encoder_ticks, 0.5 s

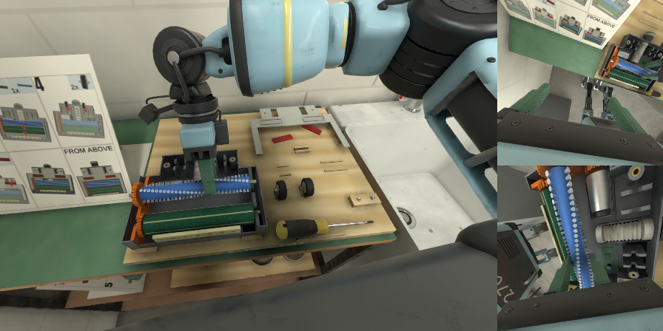R joints 134 10 -102 87 -52 87 -13, 417 13 98, -40 2 -91, 91 -7 -41, 35. L joints 162 58 -89 115 128 -113 65, 357 278 311, 0 0 -100, 0 -100 0, 110. Torso joints 377. Base. Head -12 52. Camera 199 -16 412, 60 -13 -79, -21 -98 0
3571,2156,887,3037,1462,3040,1899,35,3886,2708,1037,3353,3505,767,2785,110,377,0,0,2048,1911,2639

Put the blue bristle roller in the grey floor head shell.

3559,2162,879,3048,1450,3025,1904,24,3886,2708,1037,3353,3505,767,2785,110,377,0,0,2048,1911,2639
